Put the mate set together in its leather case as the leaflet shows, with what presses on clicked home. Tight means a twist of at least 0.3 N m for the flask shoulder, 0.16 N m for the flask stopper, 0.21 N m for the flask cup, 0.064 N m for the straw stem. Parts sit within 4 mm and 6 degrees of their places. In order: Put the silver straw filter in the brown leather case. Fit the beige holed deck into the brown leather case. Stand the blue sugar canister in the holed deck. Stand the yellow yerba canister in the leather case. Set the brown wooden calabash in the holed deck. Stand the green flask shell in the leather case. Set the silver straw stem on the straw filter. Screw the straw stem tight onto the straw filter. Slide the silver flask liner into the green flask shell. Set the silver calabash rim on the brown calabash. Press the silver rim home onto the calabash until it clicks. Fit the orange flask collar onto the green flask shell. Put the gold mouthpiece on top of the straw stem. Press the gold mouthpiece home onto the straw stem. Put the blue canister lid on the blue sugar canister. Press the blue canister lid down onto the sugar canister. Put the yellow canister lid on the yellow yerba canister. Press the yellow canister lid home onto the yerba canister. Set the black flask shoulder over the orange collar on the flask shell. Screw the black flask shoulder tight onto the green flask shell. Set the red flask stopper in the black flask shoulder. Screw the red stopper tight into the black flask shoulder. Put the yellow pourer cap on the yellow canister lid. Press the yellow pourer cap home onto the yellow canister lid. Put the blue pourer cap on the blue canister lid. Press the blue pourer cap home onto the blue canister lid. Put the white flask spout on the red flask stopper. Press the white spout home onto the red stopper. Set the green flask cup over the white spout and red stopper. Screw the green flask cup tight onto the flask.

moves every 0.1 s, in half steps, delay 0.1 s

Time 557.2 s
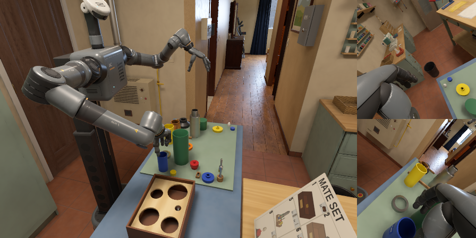C527 R471633429500600501528499596061t517508624i527586625m506586624r487540567e397541383 L526572549499600499401499512096t517513622i529394623m506393625r482393621e454569615

R501540498504498500500t500505500i500497500m500495500
R501542498
R498532499t500504500i500497500m500495500
R499518502t500504500i500497500m500495500
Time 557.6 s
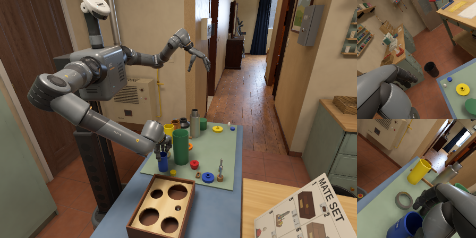C527 R471641429499600504528497596053t517513624i527583625m506581624r487540567e399546382 L526572549499600499401499512096t517513622i529394623m506393625r482393621e454569615

Ri500496500m500495500
Rt500503500i500496500m500495500
R500500500t500504500i500495500m500495500
Rt500499500i499494500m500500501
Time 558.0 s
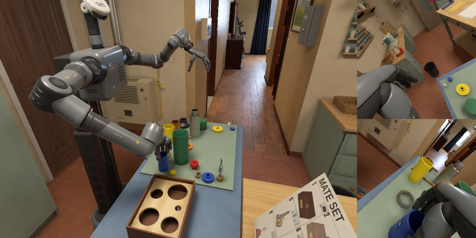C527 R471642429500600503528497596045t517515624i526578625m506575625r487540567e399547382 L526572549499600499401499512096t517513622i529394623m506393625r482393621e454569615

Ri499494500m500501500
hold
R500498500t500510499i500496499m500495499r500500499
R499486497t501521496i499492498m500490497r500500497
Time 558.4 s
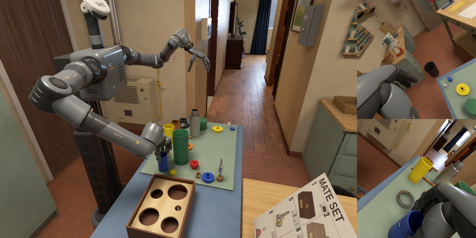C527 R471642429500600503528497596043t517514624i526574625m506575625r487540566e399547382 L526572549499600499401499512096t517513622i529394623m506393625r482393621e454569615

R500468496t502529493i499488497m500487496
R498448479500496500500i499487497r500500497
R497432459500492500500t502525494i499486497m500487496r500500497
R496430437502486501500t502520496i499489498m500489497r500500497
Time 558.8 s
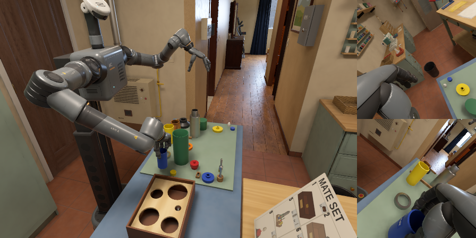C527 R471631424500600503525497597040t517518623i526574625m506574624r487540562e396540383 L526572549499600499401499512096t517513622i529394623m506393625r482393621e454569615

R494436421502482501500t502523496i499488498m500488497r500500497
R496448408500480500500t502526494i499486497m500487496r500500497
R496460402499480502500t503527494m500486496
R495480399499478502500r500501498
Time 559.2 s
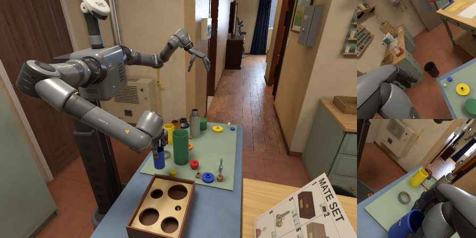C527 R470619404499600504510496599040t517517624i526574625m506574624r487540559e394536383 L526572549499600499401499512096t517513622i529394623m506393625r482393621e454569615

R494500396499478502500
R496520408499480502500
R496536426499482502500r500501499
R497542454
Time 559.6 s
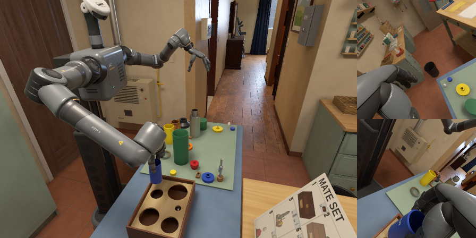C527 R469622384499600504495496600040t517517624i526574625m506574624r487542557e400543383 L526572549499600499401499512096t517513622i529394623m506393625r482393621e454569615

R498540479498496499500
R499526493t502526494i499487497m500488496r500501499
Rt502519496i499490498m500491497
hold
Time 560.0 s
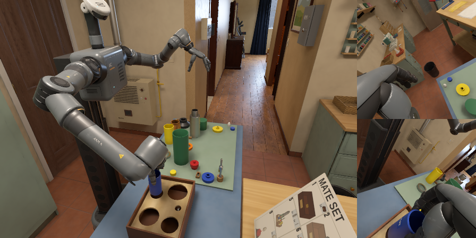C527 R469628381499600504493496600040t517517624i526574625m506574624r486543556e402547383 L526572549499600499401499512096t517513622i529394623m506393625r482393621e454569615

hold
R501510503498500499500m500491498
R501520503
R498528504498500499500
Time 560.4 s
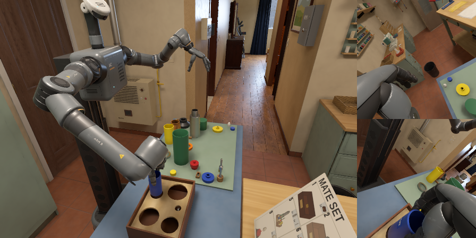C527 R469629382499600503493497600040t517517624i526574625m506574624r486543556e402547383 L526572549499600499401499512096t517513622i529394623m506393625r482393621e454569615

R499532502
R500534500e507512503
R500534500e513514501
R502534501
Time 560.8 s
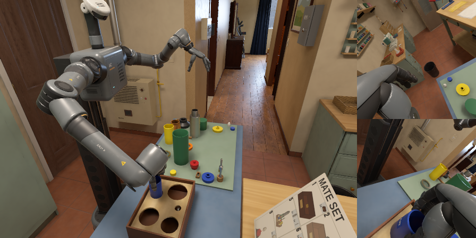C527 R469638382500600502493498600040t517517624i526574625m506574625r486543556e404551383 L526572549499600499401499512096t517513622i529394623m506393625r482393621e454569615

R500534500
R498524499
R498514499
hold
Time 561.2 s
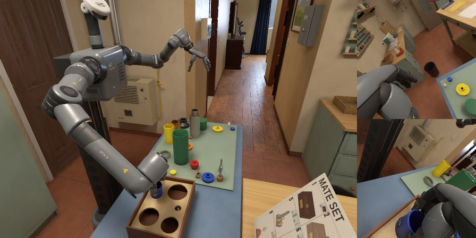C527 R469643382499600502493498600040t517517624i526574625m506574625r486543556e405554383 L526572549499600499401499512096t517513622i529394623m506393625r482393621e454569615

Rt501521496i499489498m500490497
Rt501524495i499488498m500488497
Rt501526494i499487497m500487496
Rt501521496i499489498m500490497
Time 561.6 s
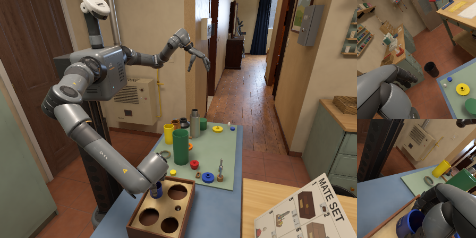C527 R469643382500600502493498600040t517517623i526574625m506573624r486543556e405554383 L526572549499600499401499512096t517513622i529394623m506393625r482393621e454569615

Rt501507499i500496499m500497499
R500500500t500499500i500501500m500501500
Rt500499500i500502500m500501500
Rt500499500i500502500m500502500
Rt500498500i500502500m500502500
R499496502t500495500i501506500m500507500r500499502
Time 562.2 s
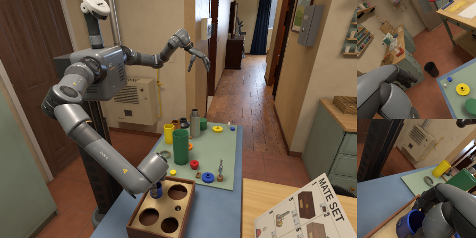C527 R469643382500600502493498600045t517515624i526576625m506575624r486543556e405554383 L526572549499600499401499512096t517513622i529394623m506393625r482393621e454569615

R499480502t500492500i501509500m500509500r500499505
R501460503501500498500t500499500i500503500m500503500r500499505
R502440519501498498500t500497500i500504500m500505500r500499505
R502430538500494500500t500493500i501508500m500508500r500499505
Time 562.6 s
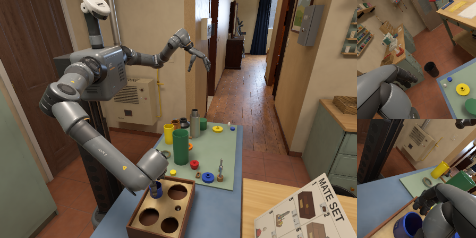C527 R469637383500600502493498600057t517509624i527583625m506583625r487542561e403549383 L526572549499600499401499512096t517513622i529394623m506393625r482393621e454569615

R504434563500480500500i501508500r500499505
R507444587502468501500
R508452603501462503500t500499500
R509456612499462502500
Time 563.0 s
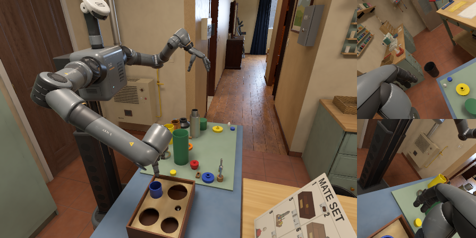C527 R470625395500600502479498598071t517503624i528591625m506590625r487540566e401544383 L525572549499600499401499512096t517513622i529394623m506393625r482393621e454569615

R510460614500462500500
R509462616500462500500
R510468619500462500500
R510474619502460501500e563518516
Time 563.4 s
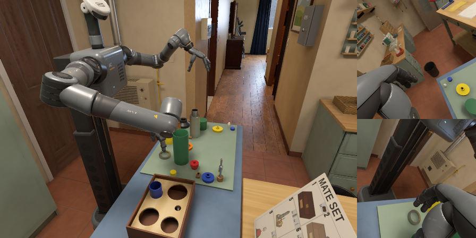C527 R472615424500600501448499585072t517503624i528591625m506591624r487540567e411545384 L526572549499600499401499512096t517513622i529394623m506393625r482393621e454569615

R510478619502460501500
R511484621500460500500
R508490622500460500500
R509496620500460500500
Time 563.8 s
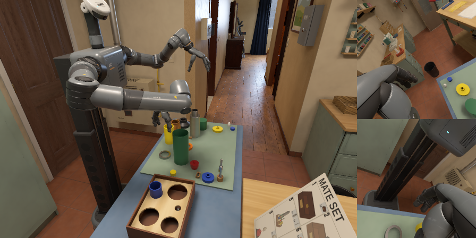C527 R474610450499600501424499565072t517503624i528591625m506591624r487540567e429551391 L526572549499600500401499512096t517513622i529394623m506393625r482393621e454569615

R509504616500460500500
R508510609501460498500
R506520593501464498500
R505534575500470500500
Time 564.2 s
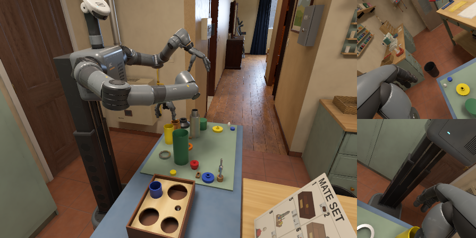C527 R476612475500600500408499538072t517503624i528591625m506591624r487540567e448558407 L526572549499600499401499512096t517513622i529394623m506393625r482393621e454569615

R504546554500482500500
R502554538
R500552520
R499542506
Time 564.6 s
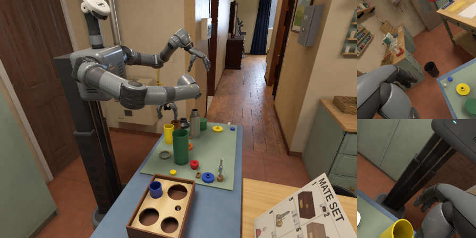C527 R477622486499600500404499528072t517503624i528591625m506591624r487540567e453563416 L526572549499600499401499512096t517513622i529394623m506393625r482393621e454569615

R499522502
hold
R500500500
hold
R500502500
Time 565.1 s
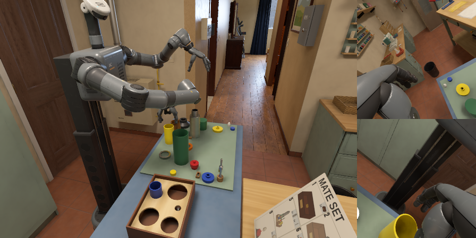C527 R477627487499600500404499528072t517503624i528591625m506591624r487540567e453565416 L526572549499600499401499512096t517513622i529394623m506393625r482393621e454569615

R499516497502500501500
R497532497503498503500t500503500i500498500m500497500
R496542498t500505500i500496500m500495500
R500542500i500496500m500495500
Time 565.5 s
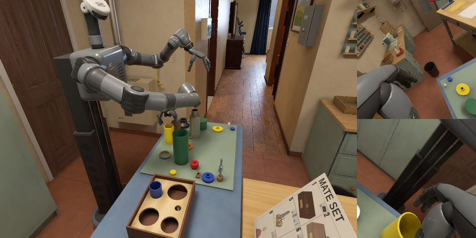C527 R477633486498600501404497527067t517505624i527589625m506588624r487540567e453568417 L526572549499600499401499512096t517513622i529394623m506393625r482393621e454569615

R500530500t500505500i500495500m500495500
R500516500t500504500i500495500m500495500
R500506500t500504500i500495500m500495500
Rt500504500i500495500m500495500
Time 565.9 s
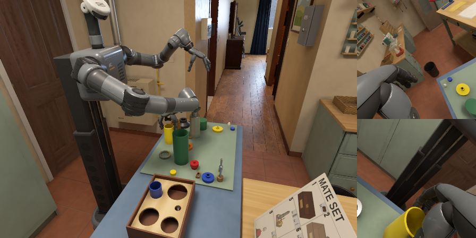C527 R477637486498600501404497527056t517510624i527583625m506582625r487540567e453570418 L526572549499600499401499512096t517513622i529394623m506393625r482393621e454569615

Rt500504500i500495500m500495500
Rt500499500i500495500m500501500
Rt500504500i500498500m500498500
Rt500515499i500495500m500493499r500500498
Rt501525496i499490498m500488497r500500497
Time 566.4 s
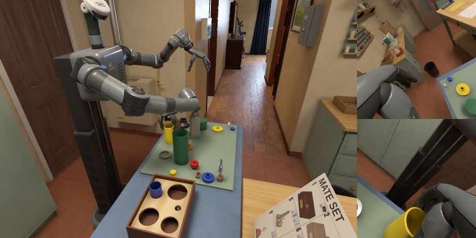C527 R477637487498600501404498527051t517511624i527579625m506580625r487540566e453569418 L526572549499600499401499512096t517513622i529394623m506393625r482393621e454569615

Rt502527495i499488498m500487497r500500497
Rt502528495i499486498m500485497r500500497
R497498501i499485498m500485496r500500497
Rr500500497
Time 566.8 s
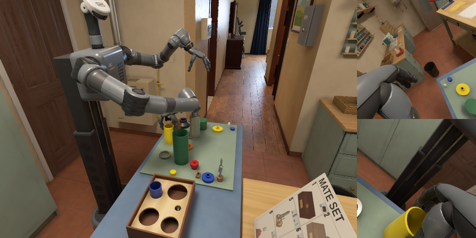C527 R477637487498600501404498527049t516513624i526579625m506579625r487541562e453569418 L526572549499600499401499512096t517513622i529394623m506393625r482393621e454569615

Rt503528495i499486498r500500497
hold
Rr500501497
R500488500
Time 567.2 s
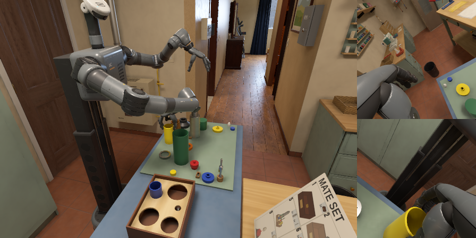C527 R477637487498600501404498527049t516513624i526578625m506579625r487541559e453569418 L526572549499600499401499512096t517513622i529394623m506393625r482393621e454569615

R498468499
R498442499r500501499
R497420501
R500406500
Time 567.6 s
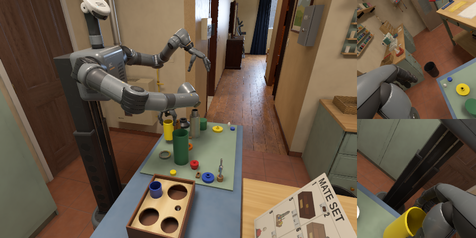C527 R476625487498600501404498527049t516513624i526578625m506579625r487542557e453564415 L526572549499600499401499512096t517513622i529394623m506393625r482393621e454569615

R500402500
R500406496
R500412487
R500420476
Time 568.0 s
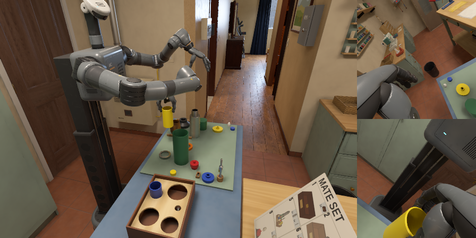C527 R476604485498600501404498527049t516513624i526578625m506579625r486542557e453556413 L526572549499600499401499512096t517513622i529394623m506393625r482393621e454569615

R502428466
R503440451500512500500
R504452434500538500500
R503466416502556501500
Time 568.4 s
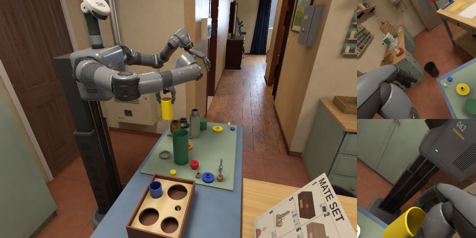C527 R477591475499600501408498540049t516513624i526578625m506579625r486542557e446549404 L526572549499600499401499512096t517513622i529394623m506393625r482393621e454569615

R503480396501560503500t504528495r500501500
R504492381499560502500
R504496375500560500500e394462443
R504500375500560500500
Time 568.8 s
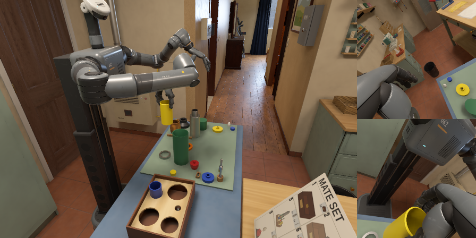C527 R478588450499600503436497577049t518513624i526578625m506579624r486543557e424543389 L526572549499600499401499512096t517513622i529394623m506393625r482393621e454569615

R506504375499562502500
R507508374499562502500
R507512374500560500500
R505516373500558500500
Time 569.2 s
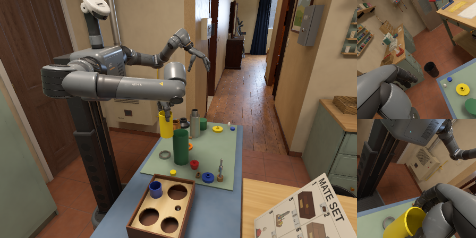C527 R479590422499600503479496598049t518513624i526578625m506579624r486543557e405536384 L526572549499600499401499512096t517513622i529394623m506393625r482393621e454569615

R504520375497558501500
R505522377497558501500
R505526377500558500500
R506530375500558500500
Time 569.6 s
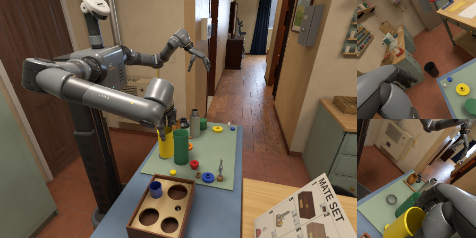C527 R480595394500600504524497597049t518513624i526579625m506579624r486543557e396533384 L526572549499600499401499512096t517513622i529394623m506393625r482393621e454569615

R506532375498558499500
R506536380498558499500
R506538386499558502500
R505544397499556502500
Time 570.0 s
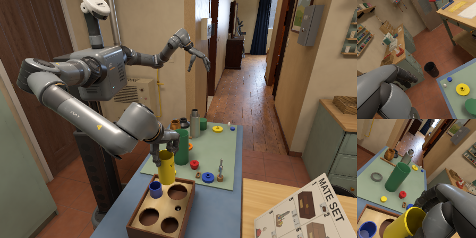C527 R482602367500600503564497577049t518513624i526578625m506579624r486543557e395535383 L526572549499600499401499512096t517513622i529394623m506393625r482393621e454569615

R506550415498552499500
R506560434498540499500
R504568453
R503568473e527540499
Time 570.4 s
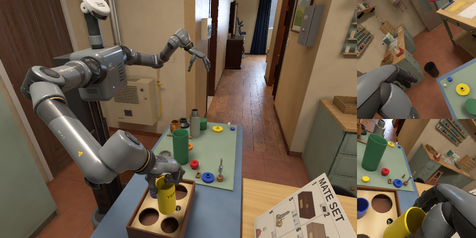C527 R482615351501600503583497556049t518513624i526578625m506579624r486543557e398543383 L526572549499600499401499512096t517513622i529394623m506393625r482393621e454569615

R503558488
R503534497
R501514503t502528494m500487497
hold
